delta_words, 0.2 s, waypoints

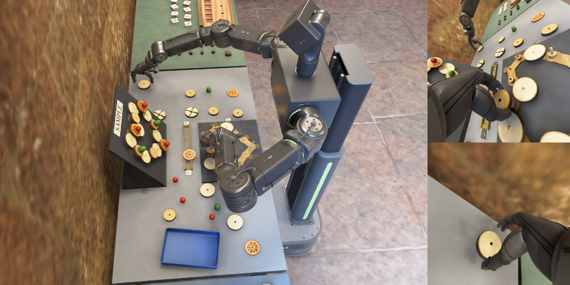R -335 1227 1294, 0 100 0, -100 0 9, 73, tips 13 -4 104, 20 82 105, 5 82 105, -8 34 55, -18 33 50. L -2 1189 866, 0 100 0, 57 0 -82, 39, tips 13 -12 104, 21 -63 105, 5 -65 105, -9 -36 47, -18 -35 43. Base. Camera 1259, 0 80 60, 100 -1 0

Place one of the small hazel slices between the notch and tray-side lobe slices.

R right 0t500499500i500500500m500500500r500500500l500500499 L right 1 down 2 away 2 close 15t501485497i499507498m500509498r500500500l500500500 B500500500
